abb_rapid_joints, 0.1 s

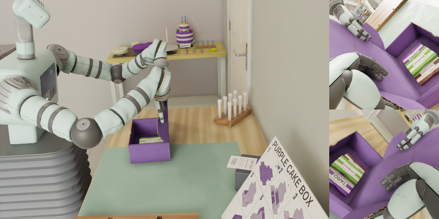R joints 67 46 -36 86 123 -97 -11, 542 -121 989, 2 0 -100, 8 100 0, 52, tips 11 6 104, 18 72 105, 4 71 106. L joints 61 33 -19 87 117 -116 0, 540 109 989, 2 0 -100, -9 100 0, 52, tips 11 -6 104, 18 -72 105, 4 -71 105. Torso joints 231. Base. Camera 585 -1314 1533, -3 92 -40, 100 -1 -8
T_ROB_R: MoveAbsJ [67.4,46.0,-36.5,86.3,123.2,-97.2,-10.5], vmax, fine, tool0;
T_ROB_R: g_MoveTo 52.4;
T_ROB_R: Set_thumb [10.9,6.3,104.3];
T_ROB_R: Set_index [17.7,71.6,105.4];
T_ROB_R: Set_middle [4.1,71.1,105.6];
T_ROB_L: MoveAbsJ [61.2,32.9,-19.2,86.8,116.9,-116.2,-0.4], vmax, fine, tool0;
T_ROB_L: g_MoveTo 52.3;
T_ROB_L: Set_thumb [11.0,-6.4,104.5];
T_ROB_L: Set_index [17.7,-71.8,105.3];
T_ROB_L: Set_middle [4.2,-70.8,105.2];
Set_torso [231.2];
Set_base [0.0,0.0,0.0];

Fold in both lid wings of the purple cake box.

T_ROB_R: MoveAbsJ [67.3,46.3,-37.8,90.0,120.5,-94.4,-3.8], vmax, fine, tool0;
T_ROB_R: g_MoveTo 52.0;
T_ROB_R: Set_thumb [14.5,7.8,104.4];
T_ROB_R: Set_index [17.7,72.0,105.4];
T_ROB_R: Set_middle [3.1,71.7,104.6];
T_ROB_L: MoveAbsJ [60.7,32.9,-20.8,90.1,114.7,-113.8,6.2], vmax, fine, tool0;
T_ROB_L: g_MoveTo 51.7;
T_ROB_L: Set_thumb [13.6,-7.3,104.6];
T_ROB_L: Set_index [17.7,-71.6,104.5];
T_ROB_L: Set_middle [3.7,-71.2,105.2];
Set_base [0.2,0.1,0.0];
